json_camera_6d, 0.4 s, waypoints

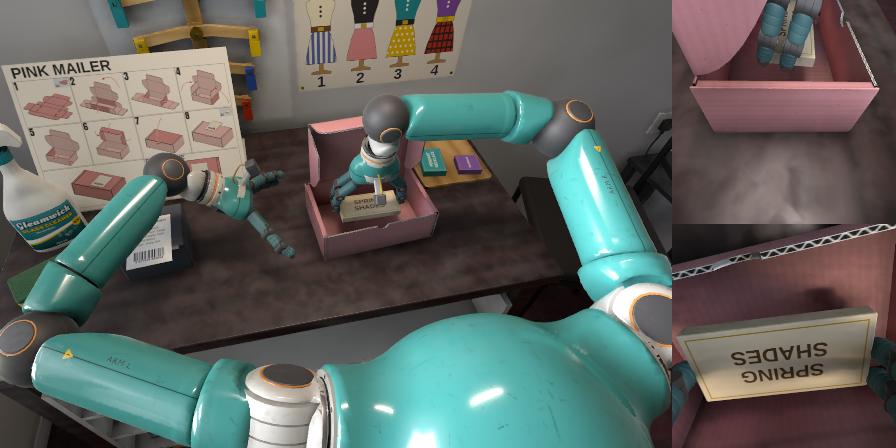R 64 -47 829, -5 48 88, -99 8 -10, 116, tips 0 -68 146, 12 64 146, -12 65 146. L -93 -19 803, 78 26 56, 22 73 -65, 126, tips 0 101 127, 12 -101 129, -12 -101 130. Base. Camera 662, 1 -66 -75
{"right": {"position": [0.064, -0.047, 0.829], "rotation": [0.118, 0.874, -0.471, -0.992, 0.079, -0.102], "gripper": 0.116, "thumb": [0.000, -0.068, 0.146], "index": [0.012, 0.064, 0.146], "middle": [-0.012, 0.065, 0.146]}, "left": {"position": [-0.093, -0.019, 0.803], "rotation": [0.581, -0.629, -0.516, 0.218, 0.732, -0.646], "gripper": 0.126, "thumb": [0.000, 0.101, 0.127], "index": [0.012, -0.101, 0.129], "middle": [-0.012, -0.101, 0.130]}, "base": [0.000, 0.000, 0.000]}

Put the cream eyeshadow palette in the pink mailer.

{"right": {"position": [0.064, -0.017, 0.864], "rotation": [0.118, 0.875, -0.469, -0.991, 0.077, -0.106], "gripper": 0.100, "thumb": [0.000, -0.057, 0.148], "index": [0.012, 0.054, 0.148], "middle": [-0.012, 0.055, 0.148]}, "left": {"position": [-0.093, -0.019, 0.803], "rotation": [0.581, -0.629, -0.516, 0.218, 0.732, -0.646], "gripper": 0.126, "thumb": [0.000, 0.101, 0.127], "index": [0.012, -0.101, 0.130], "middle": [-0.012, -0.101, 0.130]}, "base": [0.000, 0.000, 0.000]}
